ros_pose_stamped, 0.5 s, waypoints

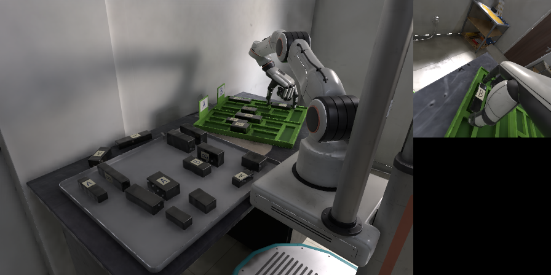R 517 -524 39, 0 1 -100, -94 -33 0, 73, tips 22 2 177, 21 131 178, 9 63 92, -15 61 82, -32 60 74. Camera -193 732 573, 62 -63 -46, -71 -70 0
pose: {position: {x: 0.5167, y: -0.5244, z: 0.0390}, orientation: {x: -0.816, y: 0.579, z: 0.002, w: 0.004}}
gripper: {position: 0.0734}
thumb: {thumb_x: 0.0216, thumb_y: 0.0023, thumb_z: 0.1766}
index: {index_x: 0.0210, index_y: 0.1313, index_z: 0.1780}
middle: {middle_x: 0.0092, middle_y: 0.0629, middle_z: 0.0924}
ring: {ring_x: -0.0147, ring_y: 0.0611, ring_z: 0.0817}
little: {little_x: -0.0316, little_y: 0.0597, little_z: 0.0739}

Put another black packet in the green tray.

pose: {position: {x: 0.5157, y: -0.5220, z: 0.0488}, orientation: {x: -0.814, y: 0.580, z: 0.007, w: 0.005}}
gripper: {position: 0.0751}
thumb: {thumb_x: 0.0216, thumb_y: 0.0010, thumb_z: 0.1766}
index: {index_x: 0.0210, index_y: 0.1325, index_z: 0.1779}
middle: {middle_x: 0.0092, middle_y: 0.0620, middle_z: 0.1051}
ring: {ring_x: -0.0145, ring_y: 0.0576, ring_z: 0.0932}
little: {little_x: -0.0301, little_y: 0.0561, little_z: 0.0838}
